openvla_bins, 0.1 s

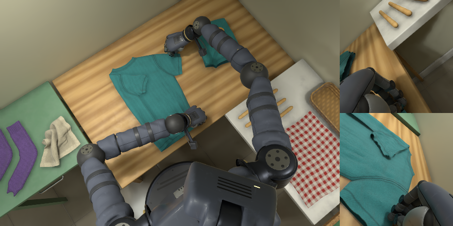R 17 -274 1286, -7 18 98, -97 22 -11, 0, tips 13 55 119, 21 50 125, 3 52 126, -13 52 122, -29 55 110. L 115 44 1205, 2 25 97, -83 54 -12, 0, tips 14 -48 121, 25 -52 125, 3 -56 126, -13 -48 122, -27 -50 110. Base. Camera 1990, 0 -26 -96

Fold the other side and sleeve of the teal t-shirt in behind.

128 128 128 127 128 127 39 128 123 128 128 134 128 128 132 128 128 134 128 128 134 128 128 128 128 128 128 128 0 128 128 128 128 128 128 128 128 128 128 128 128 128 128 128 128 128 128
